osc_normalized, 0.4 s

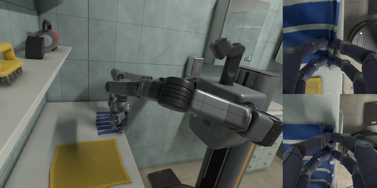R 484 -475 893, 3 0 -100, -100 -2 -3, 0, tips 22 -3 176, 22 9 177, -22 11 177, -22 -6 176. L 496 -277 886, 4 0 -100, -100 8 -4, 8, tips 22 14 176, 22 -13 176, -22 -13 176, -22 13 176. Camera 690 588 1445, -32 -88 -35, -95 30 11

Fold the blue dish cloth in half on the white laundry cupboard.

[0.000, 0.000, 0.000, 0.000, 0.000, 0.000, 1.00, 0.000, 0.000, 0.000, 0.000, 0.000, 0.000, 0.000, 0.000, 0.000, 0.000, 0.000, 0.000, 0.000, 0.000, 0.000, 0.000, 0.000, 0.000, 1.00, 0.000, -0.038, 0.000, 0.000, 0.022, 0.000, 0.000, 0.030, 0.000, 0.000, -0.032, -0.001]
